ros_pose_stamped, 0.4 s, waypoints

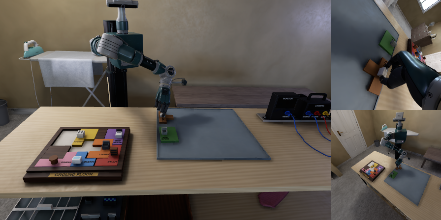R 548 -30 37, -11 -14 -98, 82 -57 -1, 11, tips 15 27 124, 16 62 125, 6 44 69, -9 40 61, -21 40 55. Base. Camera 1285 -594 531, -70 55 -45, 60 80 4
pose: {position: {x: 0.5483, y: -0.0304, z: 0.0368}, orientation: {x: 0.882, y: 0.463, z: -0.082, w: 0.037}}
gripper: {position: 0.0110}
thumb: {thumb_x: 0.0152, thumb_y: 0.0269, thumb_z: 0.1239}
index: {index_x: 0.0159, index_y: 0.0623, index_z: 0.1253}
middle: {middle_x: 0.0063, middle_y: 0.0436, middle_z: 0.0686}
ring: {ring_x: -0.0095, ring_y: 0.0398, ring_z: 0.0608}
little: {little_x: -0.0206, little_y: 0.0397, little_z: 0.0550}
base: {forward: 0.0000, left: 0.0000, turn_left: 0.000}

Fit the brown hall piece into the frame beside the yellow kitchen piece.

pose: {position: {x: 0.5507, y: -0.0440, z: 0.0879}, orientation: {x: 0.869, y: 0.486, z: -0.079, w: 0.037}}
gripper: {position: 0.0000}
thumb: {thumb_x: 0.0170, thumb_y: 0.0445, thumb_z: 0.1187}
index: {index_x: 0.0183, index_y: 0.0458, index_z: 0.1192}
middle: {middle_x: 0.0063, middle_y: 0.0436, middle_z: 0.0652}
ring: {ring_x: -0.0094, ring_y: 0.0406, ring_z: 0.0569}
little: {little_x: -0.0209, little_y: 0.0405, little_z: 0.0522}
base: {forward: 0.0001, left: 0.0001, turn_left: 0.000}
